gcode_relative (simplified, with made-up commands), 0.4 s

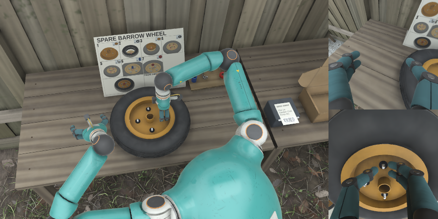R 443 -73 93, 0 1 -100, -88 48 0, 21, tips 0 -20 146, 12 18 147, -12 19 147. L 544 229 199, 81 -11 -58, -14 -99 -1, 105, tips 0 62 145, 12 -60 147, -12 -60 147. Base. Camera -115 395 1246, 42 -36 -84, -64 -77 1

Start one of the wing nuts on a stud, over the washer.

T1 G91 G1 X7.9 Y-59.8 Z28.9 A0.0 B0.0 C-3.5 S22.8
